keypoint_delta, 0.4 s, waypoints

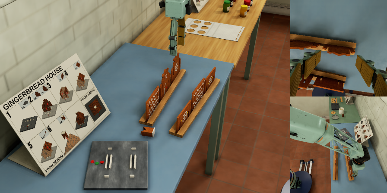R 143 808 1544, 2 100 -1, 38 1 92, 102. Base. Camera 993, -1 58 81, 100 1 0

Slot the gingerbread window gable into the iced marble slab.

R500565499495500504495499504 B500500500
